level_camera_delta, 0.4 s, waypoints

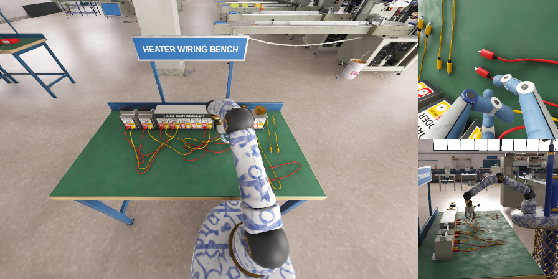R 135 664 587, 47 88 -11, -85 48 20, 26, tips 0 28 102, 15 9 147, -15 9 146. Base. Head 0 49. Camera 711, 0 75 66, 100 0 0

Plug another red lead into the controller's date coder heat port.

R518528499500484500499t500500501i500500500m500501501 B500500500 E503501
